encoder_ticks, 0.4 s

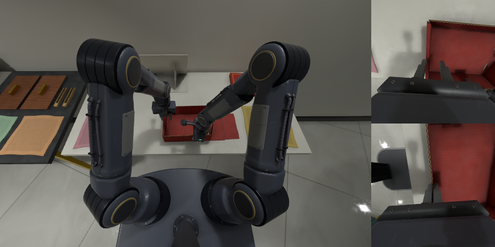R joints -18 50 -3 120 -30 13 -47, 368 -46 56, 2 21 -98, 100 3 3, 2. L joints -33 49 -27 102 1 36 14, 460 105 110, 0 0 -100, 3 -100 0, 34. Torso joints 559. Base. Head 0 60. Camera 40 0 776, 50 0 -87, 0 -100 0
1844,2614,2019,3416,1706,2190,1517,2,1670,2611,1737,3211,2061,2463,2210,34,559,0,0,2048,2048,2729

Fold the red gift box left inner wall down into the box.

1842,2615,2017,3416,1706,2188,1519,3,1664,2627,1742,3203,2066,2458,2221,34,559,0,0,2048,2048,2728
